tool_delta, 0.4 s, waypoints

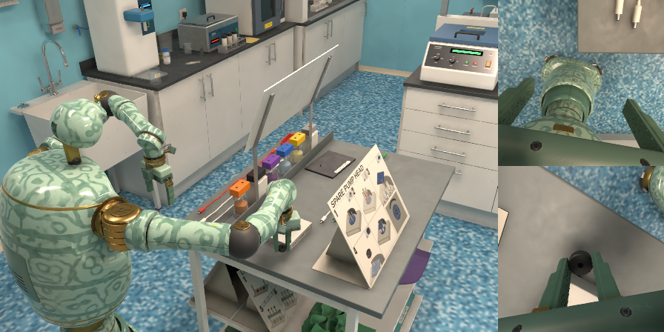R 66 983 1195, 0 100 0, -98 0 -18, 27. L -337 860 1342, 0 100 0, 71 0 -71, 110. Base. Camera 1030, -2 49 87, 100 4 0

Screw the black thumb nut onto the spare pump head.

R474490433500500473494 L500500500
